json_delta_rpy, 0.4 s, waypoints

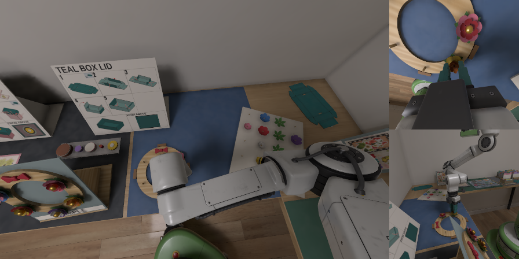R 496 292 47, 0 0 -100, 91 -43 0, 23. Base. Head 29 66. Camera 495 224 575, 36 20 -91, 48 -88 0

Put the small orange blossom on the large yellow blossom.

{"arm": {"position": {"x": 0.1, "y": -0.2, "z": -8.1}, "grip": 0.23}, "base": {"forward": 0.0, "left": -0.1, "turn_left": 0.0}, "head": {"pan": -0.4, "tilt": -0.1}}
